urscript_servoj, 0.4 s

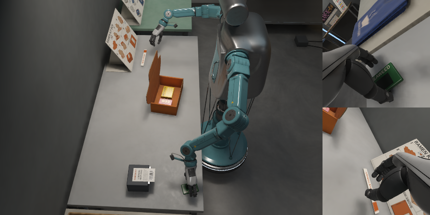R joints 34 59 -31 77 100 -53 -55, 516 -385 124, 12 13 -98, 68 71 18, 32, tips 15 24 125, 21 71 125, 4 71 125. L joints 21 83 -58 81 47 -64 125, 271 689 31, -1 1 -100, 26 -97 -2, 80, tips 16 1 124, 21 -94 125, 4 -95 125. Torso joints 367. Base. Camera 350 1404 1485, 5 -65 -76, -100 -6 -2
servoj([0.5895, 1.0225, -0.5439, 1.3520, 1.7503, -0.9311, -0.9660]) # right
rq_move(169) # right
set_thumb([0.015, 0.024, 0.125]) # right
set_index([0.021, 0.071, 0.125]) # right
set_middle([0.004, 0.071, 0.125]) # right
servoj([0.3734, 1.4444, -1.0192, 1.4051, 0.8215, -1.1152, 2.1844]) # left
rq_move(42) # left
set_thumb([0.016, 0.001, 0.124]) # left
set_index([0.021, -0.094, 0.125]) # left
set_middle([0.004, -0.095, 0.125]) # left
set_torso([0.367])
set_base([0.000, 0.000, 0.0000])

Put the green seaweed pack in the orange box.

servoj([0.5910, 1.0221, -0.5454, 1.3537, 1.7477, -0.9307, -0.9628]) # right
set_thumb([0.015, 0.024, 0.124]) # right
servoj([0.3671, 1.3915, -1.0234, 1.3432, 0.7936, -1.0915, 2.1855]) # left
rq_move(81) # left
set_thumb([0.015, -0.006, 0.125]) # left
set_index([0.021, -0.089, 0.126]) # left
set_middle([0.004, -0.092, 0.125]) # left
